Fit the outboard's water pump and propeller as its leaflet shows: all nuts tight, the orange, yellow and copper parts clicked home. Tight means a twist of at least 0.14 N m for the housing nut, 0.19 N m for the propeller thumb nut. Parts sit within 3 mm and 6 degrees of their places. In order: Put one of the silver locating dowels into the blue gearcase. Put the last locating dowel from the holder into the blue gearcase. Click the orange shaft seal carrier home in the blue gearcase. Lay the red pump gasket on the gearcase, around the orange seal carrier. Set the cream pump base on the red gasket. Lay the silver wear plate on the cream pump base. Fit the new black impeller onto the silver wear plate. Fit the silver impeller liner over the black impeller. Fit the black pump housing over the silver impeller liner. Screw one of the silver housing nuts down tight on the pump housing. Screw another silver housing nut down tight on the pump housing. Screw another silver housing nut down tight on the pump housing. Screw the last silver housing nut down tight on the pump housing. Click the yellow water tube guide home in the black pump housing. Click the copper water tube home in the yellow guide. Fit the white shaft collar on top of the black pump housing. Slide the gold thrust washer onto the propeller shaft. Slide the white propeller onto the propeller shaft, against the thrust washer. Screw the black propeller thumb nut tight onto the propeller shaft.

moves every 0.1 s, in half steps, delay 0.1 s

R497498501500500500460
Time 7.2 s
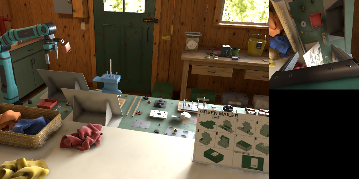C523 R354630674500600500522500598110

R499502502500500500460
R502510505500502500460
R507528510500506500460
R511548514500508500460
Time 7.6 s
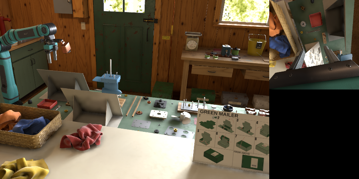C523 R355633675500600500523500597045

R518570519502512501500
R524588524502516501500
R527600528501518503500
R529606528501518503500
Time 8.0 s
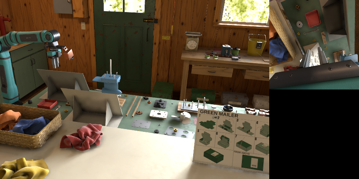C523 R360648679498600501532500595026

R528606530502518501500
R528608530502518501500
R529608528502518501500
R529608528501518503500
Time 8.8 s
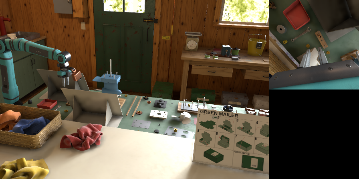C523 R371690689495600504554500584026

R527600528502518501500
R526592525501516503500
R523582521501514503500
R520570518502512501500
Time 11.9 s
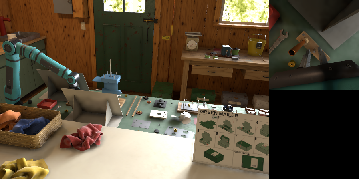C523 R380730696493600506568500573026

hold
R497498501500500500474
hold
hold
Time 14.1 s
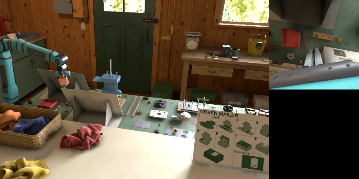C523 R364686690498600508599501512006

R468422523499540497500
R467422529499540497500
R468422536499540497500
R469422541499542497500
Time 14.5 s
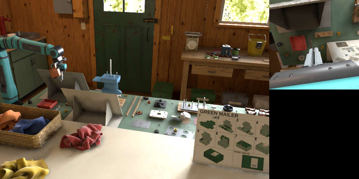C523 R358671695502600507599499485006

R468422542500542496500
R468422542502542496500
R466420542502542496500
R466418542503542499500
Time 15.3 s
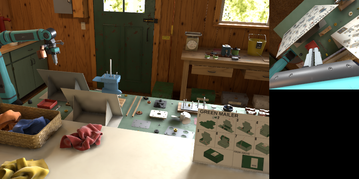C523 R347642710508600505577497437006

R477440527502526501500
R479452521502520501500
R482462516502516501500
R489474510502512501500
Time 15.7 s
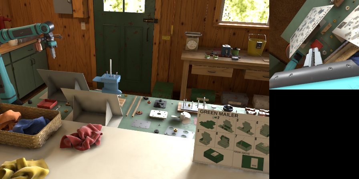C523 R343633715508600505567498426006

R492482507502508501500
R496490505
hold
hold
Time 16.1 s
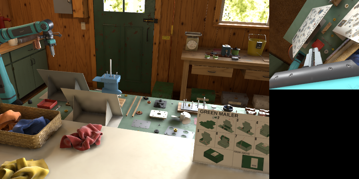C523 R343630716508600505565499424006

hold
B499502500
B497509500
B493519500
B489529500
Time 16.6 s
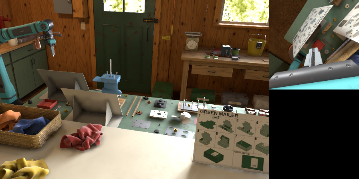C523 R342631719508600506565499424006

B485538500
B482545500
B480552500
B478557500
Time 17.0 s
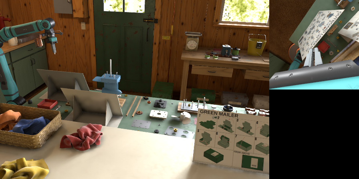C523 R339630739508600505565499424006

B476561500
B476564500
B476564500
B476562500
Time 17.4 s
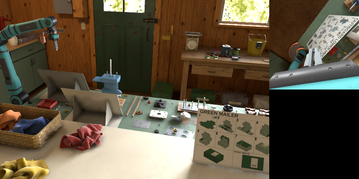C523 R335630768508600505565499424006

B477559500
B479555500
B481550500
B483542500
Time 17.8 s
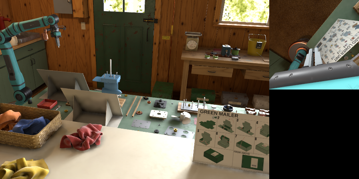C523 R331630794508600505565499424006

R496498498 B487534500
B491524500
B495515500
B498506498
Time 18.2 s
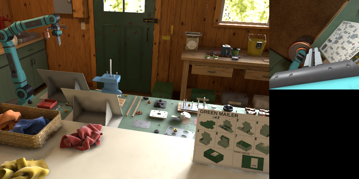C523 R329630806508600505565499424006

B500505492
B500511482
B500519471
B501526460
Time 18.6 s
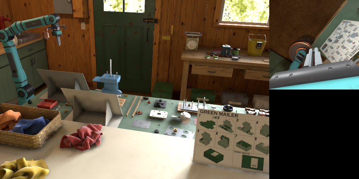C523 R329630804508600505561499421006

B502532449
B502538441
B502543434
B503546428
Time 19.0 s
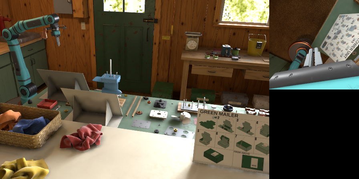C523 R329630798509600503546499411006

B504549423
B504550421
B503551421
B503550422
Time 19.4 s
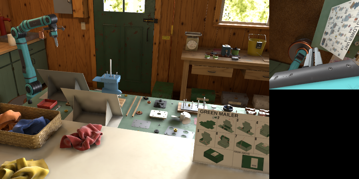C523 R327631790510600501524499403006

B503548425
B503545430
B503541436
B502536444
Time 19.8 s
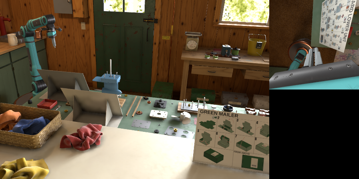C523 R323630784510600499503499400006

B501530453
B501524463
B501517474
B500509485
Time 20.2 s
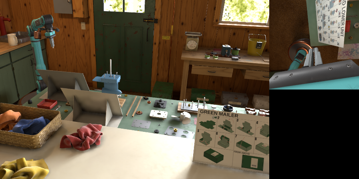C523 R321630781509600498492499400006

B500504493
B500506490
B500513480
B500521468
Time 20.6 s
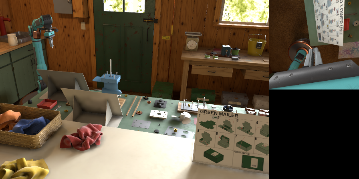C523 R319630779509600498488499401006

B501528458
B502535448
B502540439
B503544432
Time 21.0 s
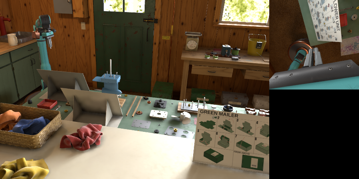C523 R316630776509600496473499404006

B503548427
B504551423
B504552421
B504551421
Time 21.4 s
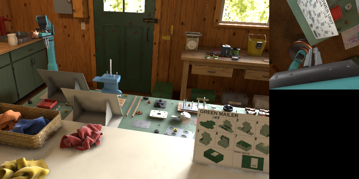C523 R310630772508600494452499412006

B503550423
B503548426
B503545431
B503540438
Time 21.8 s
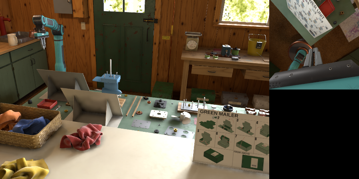C523 R303630770506600493434499425006

B502534447
B501528457
B500522467
B500514478
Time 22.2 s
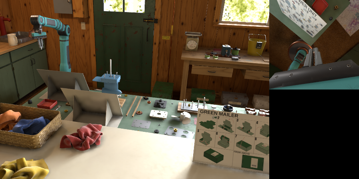C523 R299630769505600492424499435006

B500507490
B500504498
B500508500
B500514500
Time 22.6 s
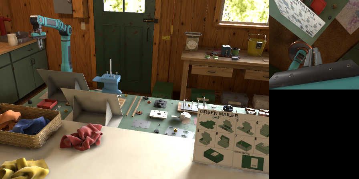C523 R299630769505600492423499436006

B499522501
B499528501
B498535500
B498541500
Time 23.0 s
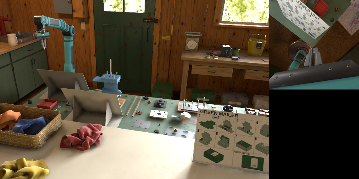C523 R311630766505600492423499436006

B498546500
B498551500
B498556501
B498561501
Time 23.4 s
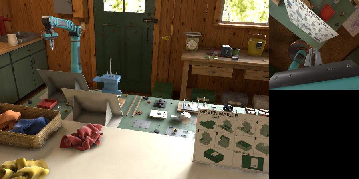C523 R332630762505600492423499436006

B497564500
B497567500
B497570501
B497572501
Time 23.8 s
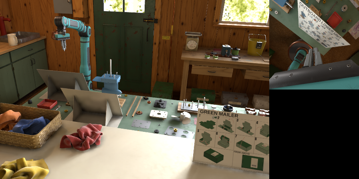C523 R361630757505600492423499436006

B497573500
B497573500
B497573501
B497572501
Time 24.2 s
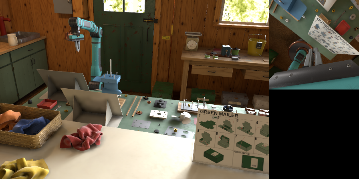C523 R392630751505600492423499436006

B497571500
B497569500
B497567501
B498563501
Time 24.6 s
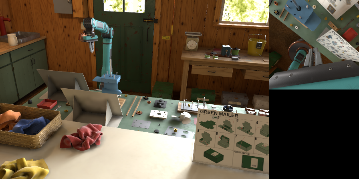C523 R422630745505600492423499436006

B498559500
B498555500
B498550500
B498545501
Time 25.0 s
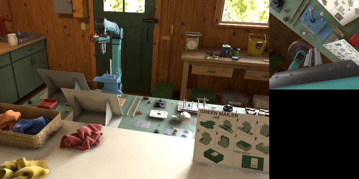C523 R446630741505600492423499436006

B498539501
B499533500
B499527500
B499520500
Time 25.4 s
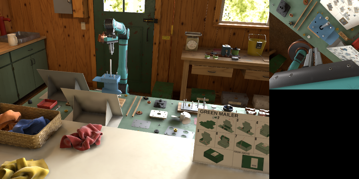C523 R460631738505600492424499436006

B499513500
B500506500
hold
hold
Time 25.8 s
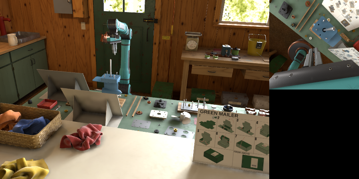C523 R464630737505600492424499436006

hold
hold
R500506496500504500500
R497514488500508500500
R491530472500514500500
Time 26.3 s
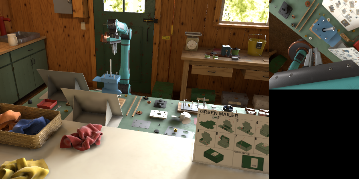C523 R464631737505600492423499437006

R488542459501520498500
R487548455503522499500
R488546458502522501500
R490536465500518500500
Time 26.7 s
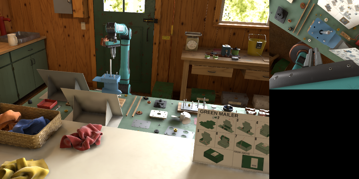C523 R461639729505600493415500447006

R493528473500514500500
R494518484500510500500
R496514494
R498510499
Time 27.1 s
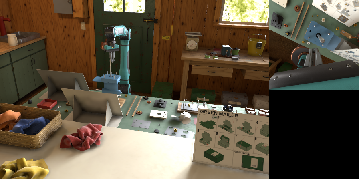C523 R460645724504600492411500454006

R499508502
R499506502
R499508502
R501508503
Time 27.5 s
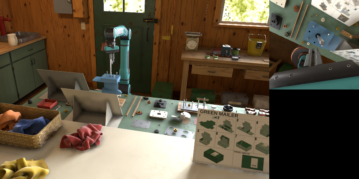C523 R460647724504600492411500455006

R501506503
R500502504
hold
hold
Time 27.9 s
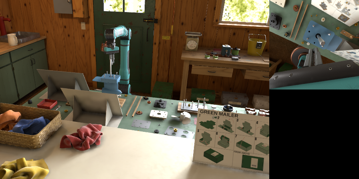C523 R460648724504600492411500455006

hold
R501506503
R501518503499500497500
R501536503499498497500
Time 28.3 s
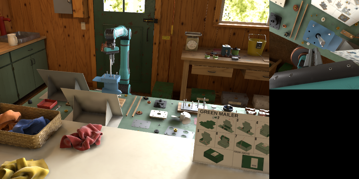C523 R460650724504600492411500455006

R501550503499498497500
R501556498
R502552496
R500540496499500502500
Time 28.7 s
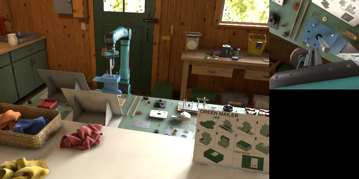C523 R460660724506600492411501454006

R499528497500502504500
R500516500
R501512503
R500508504
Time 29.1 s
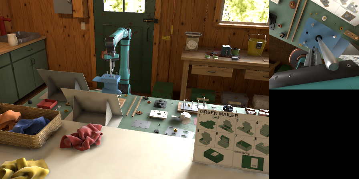C523 R460664723504600492411500455006

R500506504
R500506504
R500506504
R499506506
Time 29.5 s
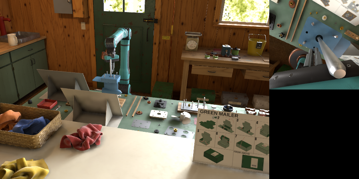C523 R460666724504600492411500455006

R499504506
R498502504
R499500502
hold
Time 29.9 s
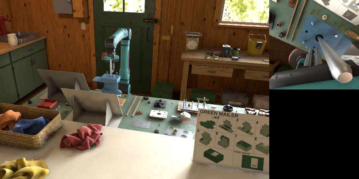C523 R459667724504600492411500455006

hold
R501504503
R502512501
R502518501
R500518500
